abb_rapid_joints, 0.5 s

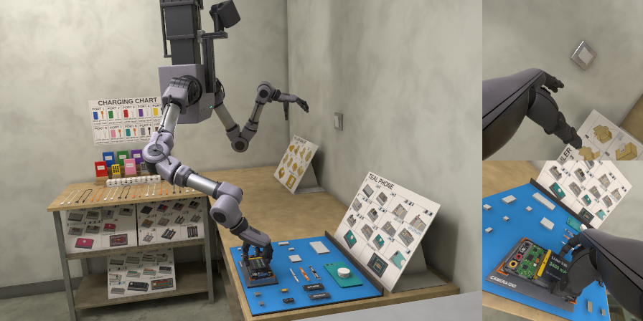R joints -12 51 78 77 -38 -39, 382 -576 57, 0 0 -100, 97 26 0, 37, tips 16 9 125, 23 78 126, 5 44 68, -11 41 61, -27 38 55. L joints 18 14 140 0 -100 0, 480 345 444, 35 24 -91, -93 1 -35, 96, tips 15 12 123, 26 -105 124, 5 -106 125, -16 -106 122, -40 -102 103. Torso joints 570. Base. Camera 554 -1721 665, -18 96 -22, 98 17 -5
T_ROB_R: MoveAbsJ [-12.2,51.1,78.4,77.2,-38.4,-38.7], vmax, fine, tool0;
T_ROB_R: g_MoveTo 36.9;
T_ROB_R: Set_thumb [16.1,9.1,124.7];
T_ROB_R: Set_index [23.3,78.4,125.8];
T_ROB_R: Set_middle [5.0,43.5,68.3];
T_ROB_R: Set_ring [-11.5,40.9,60.8];
T_ROB_R: Set_little [-27.3,38.4,54.9];
T_ROB_L: MoveAbsJ [18.2,13.9,139.9,0.0,-100.2,-0.1], vmax, fine, tool0;
T_ROB_L: g_MoveTo 96.0;
T_ROB_L: Set_thumb [15.0,12.0,123.1];
T_ROB_L: Set_index [25.9,-105.5,124.4];
T_ROB_L: Set_middle [5.0,-106.2,125.3];
T_ROB_L: Set_ring [-16.1,-106.3,121.7];
T_ROB_L: Set_little [-39.7,-102.0,103.2];
Set_torso [569.7];
Set_base [0.0,0.0,0.0];

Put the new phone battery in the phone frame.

T_ROB_R: MoveAbsJ [-11.3,50.1,77.1,77.1,-38.7,-40.0], vmax, fine, tool0;
T_ROB_R: g_MoveTo 34.2;
T_ROB_R: Set_thumb [15.8,10.1,124.7];
T_ROB_R: Set_index [23.3,77.4,125.8];
T_ROB_R: Set_middle [5.0,43.5,68.5];
T_ROB_R: Set_ring [-11.4,41.0,60.9];
T_ROB_R: Set_little [-27.3,38.4,54.8];
T_ROB_L: Set_thumb [15.0,11.9,123.1];
T_ROB_L: Set_index [25.9,-105.4,124.4];
